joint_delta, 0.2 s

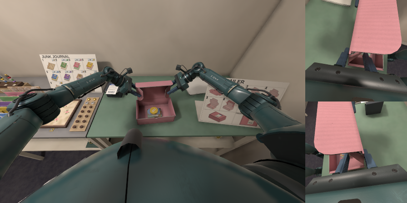R joints 53 39 -54 64 -75 72 -78, 563 -190 168, 7 72 -69, 100 -8 2, 41. L joints 70 17 -84 53 -62 60 -75, 574 1 164, -5 -70 -71, -100 7 -1, 41. Torso joints 504. Base. Head -9 50. Camera 105 -12 627, 63 -10 -77, -16 -99 0

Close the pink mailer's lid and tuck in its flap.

R493555490606453458547502 L532555459625434440580503 B500500500 E500500
